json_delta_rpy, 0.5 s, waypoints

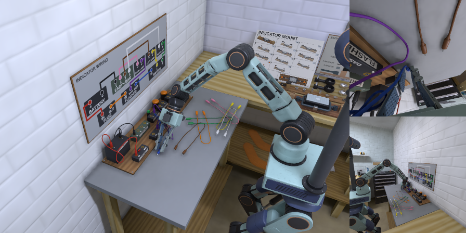R 591 105 30, 9 64 -77, -99 15 0, 17. Base. Camera 147 967 1009, 31 -71 -63, -92 -40 0

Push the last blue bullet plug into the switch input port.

{"arm": {"position": {"x": 0.0, "y": 0.0, "z": 0.1}, "grip": 0.00}, "base": {"forward": 0.0, "left": 0.2, "turn_left": 0.0}}
